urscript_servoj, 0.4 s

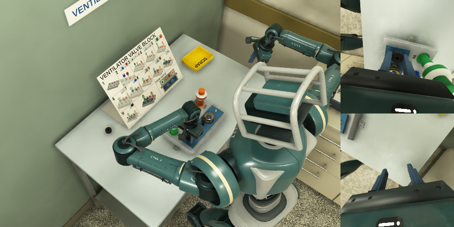R joints 100 79 -98 100 -79 80 -40, 439 -399 151, 13 21 -97, 86 -50 0, 53. L joints 83 31 -93 123 -99 88 17, 332 74 72, -1 0 -100, 96 26 -1, 29. Torso joints 408. Base. Camera -213 564 1299, 47 -33 -82, -59 -81 -1
servoj([1.7524, 1.3874, -1.7141, 1.7516, -1.3775, 1.4040, -0.6920]) # right
rq_move(131) # right
servoj([1.4448, 0.5478, -1.6273, 2.1408, -1.7204, 1.5295, 0.2941]) # left
rq_move(189) # left
set_torso([0.408])
set_base([0.000, 0.000, 0.0000])

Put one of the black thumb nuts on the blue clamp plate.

servoj([1.4274, 0.5474, -1.6422, 2.1349, -1.7455, 1.5160, 0.2912]) # left
rq_move(211) # left
